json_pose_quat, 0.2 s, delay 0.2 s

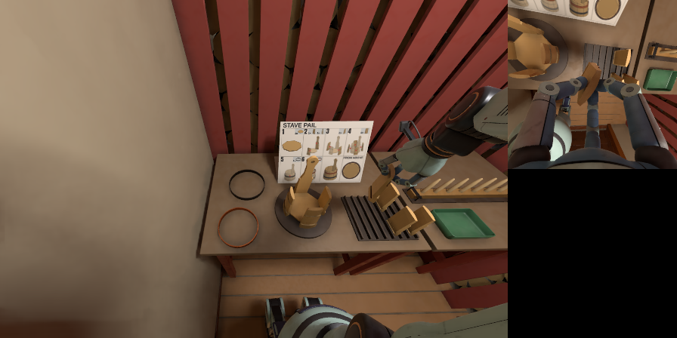R 366 -213 306, 28 -11 -95, -39 -92 -1, 9, tips 0 -17 146, 8 6 143, -9 6 144. Base. Camera 52 208 700, 65 -1 -76, -2 -100 0
{"arm": {"position": [0.366, -0.213, 0.306], "rotation": [0.026, 0.969, -0.197, 0.149], "gripper": 0.009, "thumb": [0.000, -0.017, 0.146], "index": [0.008, 0.006, 0.143], "middle": [-0.009, 0.006, 0.144]}, "base": [0.000, 0.000, 0.000]}

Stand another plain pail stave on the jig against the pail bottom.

{"arm": {"position": [0.338, -0.119, 0.293], "rotation": [0.041, 0.934, -0.322, 0.146], "gripper": 0.000, "thumb": [0.000, -0.006, 0.140], "index": [0.009, -0.002, 0.142], "middle": [-0.010, -0.002, 0.142]}}
